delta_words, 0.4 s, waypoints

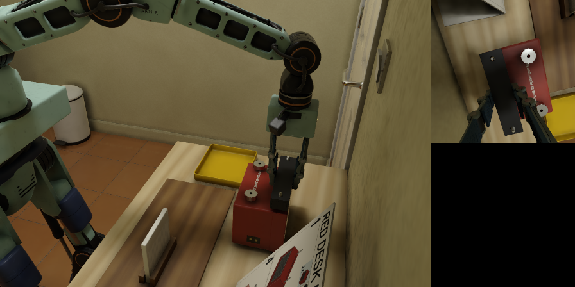R 155 506 675, 0 100 0, -96 0 27, 37. Base. Camera 660, 0 53 85, 100 0 0

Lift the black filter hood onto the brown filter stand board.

R left 37 up 53 away 6 tipaway 0 close 36 B500500500
